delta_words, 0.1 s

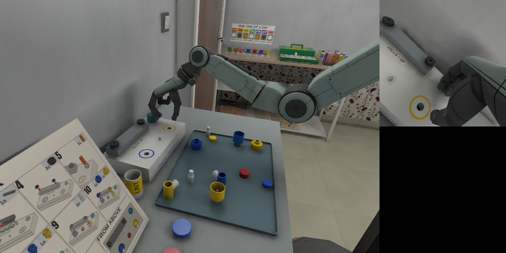R -80 396 793, -1 100 1, -99 -1 16, 44, tips 19 22 149, 30 87 150, 7 82 148, -13 49 79. Base. Camera 1291, 2 49 87, 100 -4 0

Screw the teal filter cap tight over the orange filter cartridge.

R left 27 down 4 near 16 ccw 1 tipright 1 open 5t500500500i500503500m502509502r500500500 B500500500
